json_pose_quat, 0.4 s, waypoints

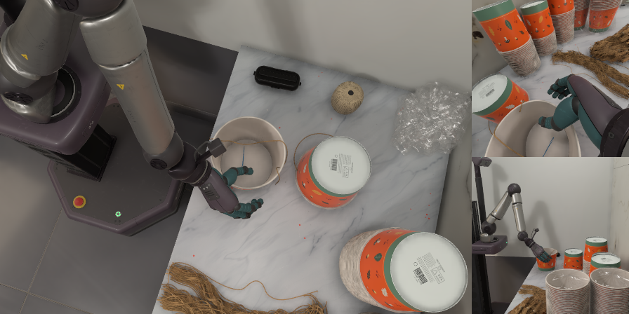R 532 -55 129, 55 46 -70, 52 -84 -14, 54, tips 15 10 125, 21 80 126, 4 78 126, -13 83 123, -29 80 110. Camera 536 -207 1018, -7 23 -97, 96 29 0
{"arm": {"position": [0.532, -0.055, 0.129], "rotation": [0.168, -0.894, -0.223, -0.350], "gripper": 0.054, "thumb": [0.015, 0.010, 0.125], "index": [0.021, 0.080, 0.126], "middle": [0.004, 0.078, 0.126], "ring": [-0.013, 0.083, 0.123], "little": [-0.029, 0.080, 0.110]}}

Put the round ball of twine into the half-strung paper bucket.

{"arm": {"position": [0.549, -0.008, 0.189], "rotation": [0.167, -0.870, -0.302, -0.351], "gripper": 0.096, "thumb": [0.015, -0.012, 0.123], "index": [0.021, 0.105, 0.124], "middle": [0.004, 0.106, 0.125], "ring": [-0.013, 0.107, 0.122], "little": [-0.028, 0.105, 0.102]}}
